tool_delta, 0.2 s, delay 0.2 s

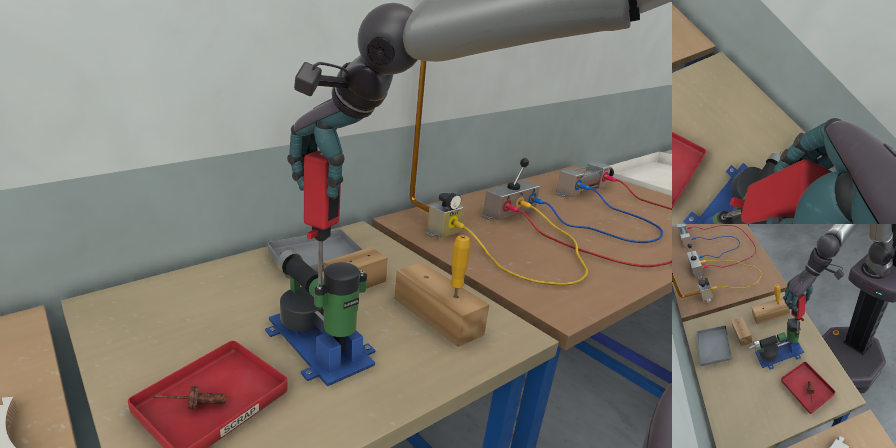R -25 260 688, 0 100 0, -68 -1 74, 36, tips 8 19 124, 20 68 125, 4 72 125, -13 76 121, -28 67 110. Camera 1455, 1 42 91, 100 -2 0

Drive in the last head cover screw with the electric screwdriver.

R498498500500500469485t519526494i499490498m499493499r500496499l500500500
